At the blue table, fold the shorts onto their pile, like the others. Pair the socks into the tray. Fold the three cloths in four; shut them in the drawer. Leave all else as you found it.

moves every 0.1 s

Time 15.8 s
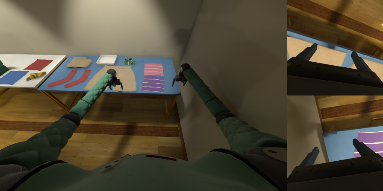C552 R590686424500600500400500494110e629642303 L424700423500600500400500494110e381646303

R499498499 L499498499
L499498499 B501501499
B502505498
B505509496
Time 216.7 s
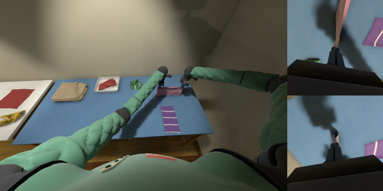C552 R597685414501600506498506400002e661577315 L539684415501600505497505400003e459650314

R485483469503512500500 L486484489504516500500
R484489467502513500500 L486489488503516499500e479502502
R483495465502513499500 L490495491502511499500
R482497464502513499500 L494498496501506500500
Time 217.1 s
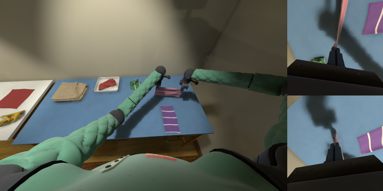C552 R591680403502600509482509402002e667576308 L534680412503599510478511403003e449653314

R482498464502513500500 L496499495500506500500
R483499465502513500500 L494498493501509500500
R483498468501512499500 L491498490502513499500
R483498470501511499500e499502501 L489498488502516499500
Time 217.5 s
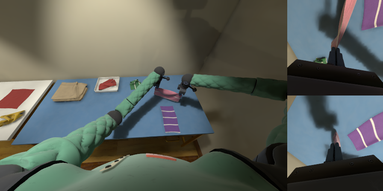C552 R583679387505599512462513409002e669577304 L531680409504599511464512407003e444654312

R483498472501511500500 L489498487501517499500
R483498474501511500500 L490498487501517499500
R484500474500511499500 L493499486501518499500
R483500475500511499500 L494500487501517499500
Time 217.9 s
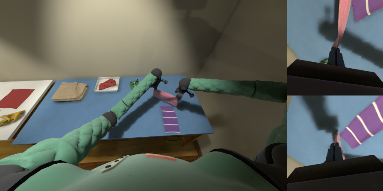C552 R577679376508599512447514416002e670578303 L528679404509599512442515420003e436656311

R481499473501512499500 L496499491501512499500
R477499469501513500500 L497499494500507499500
R475499466501514500500
R475499466500515499500 L499499498500501500500
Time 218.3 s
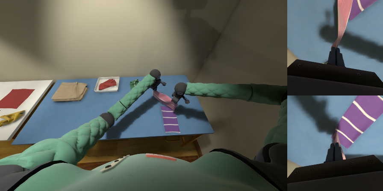C552 R569680365510599512434516426002e668583304 L527680402511599511433516428003e432656310

R476499468500514499500e490511510 L498499495501505500500e497496505
R479499473500512499500 L497499491501511500500
R480500475500512500500 L496499488500515499500
R481500476500511500500 L498499485500517499500
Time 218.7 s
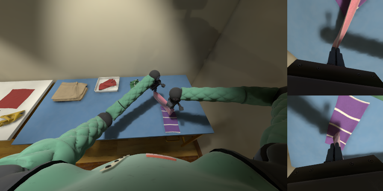C552 R559680351514599509419517443002e664588308 L527680399513599510423516438003e428656310

R482500477501511500500 L499500483501517499500
R481500476500512499500 L500501483500517500500
R480500476500512499500 L501501482500518500500
R478501476500513500500 L503501482500518500500
